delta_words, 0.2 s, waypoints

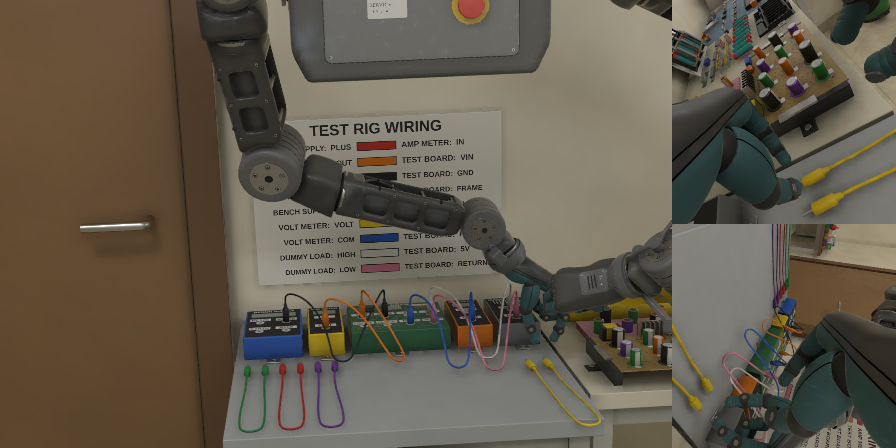R 336 475 1386, -3 50 86, -100 1 -4, 13, tips 15 27 124, 15 67 126, 6 43 74, -10 40 66. L 326 555 1489, 0 100 -1, -99 0 -14, 7, tips 15 -31 124, 15 -63 126, 6 -44 74, -10 -40 66. Base. Camera 610, -1 23 97, 100 4 0

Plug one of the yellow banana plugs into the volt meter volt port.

R right 0 close 1t500500500i500500500m501501499r500500500 L down 20t500501500i500499500m500500499r500499499 B500500500
